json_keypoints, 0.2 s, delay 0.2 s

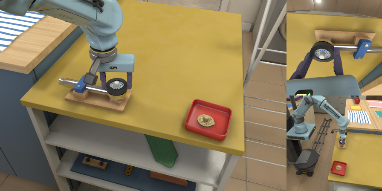R 597 -226 70, -1 0 -100, -27 96 1, 58. Base. Camera 103 -461 515, 72 19 -67, 27 -96 2
{"arm": {"points": [598.5, -226.6, 189.8, 607.8, -263.5, 69.6, 586.8, -188.8, 70.1]}, "base": [0.0, 0.0, 0.000]}

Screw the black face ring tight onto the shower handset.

{"arm": {"points": [622.7, -231.5, 188.7, 601.4, -258.4, 68.9, 641.9, -204.7, 68.5]}, "base": [0.0, 0.1, 0.000]}
